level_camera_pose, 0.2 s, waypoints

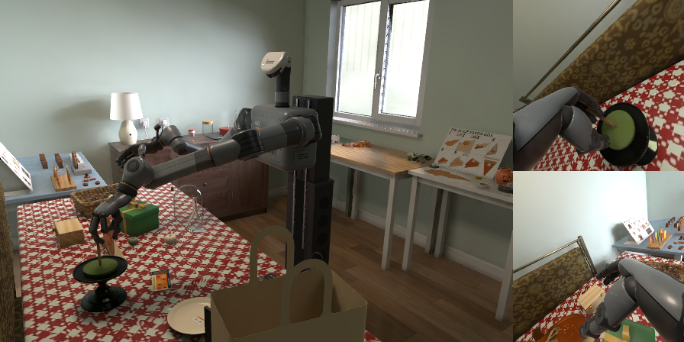R -538 407 1579, -36 58 -73, -89 0 45, 84, tips 17 -4 124, 28 96 125, 6 97 124, -17 97 121. L -452 512 1086, 0 99 -12, 66 9 74, 33, tips 16 -24 124, 26 -75 125, 6 -71 125, -13 -40 67. Base. Camera 715, 0 27 96, 100 -1 0
R366602645464558427411500545084t500500500i500500500m500500500r500500500 L387628521500599488566509574033t500500500i500500500m500500500r500500500 B500500500

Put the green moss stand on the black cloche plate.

Rt500501500i500499500 L387628521500599488566509574036i501492501m500501500
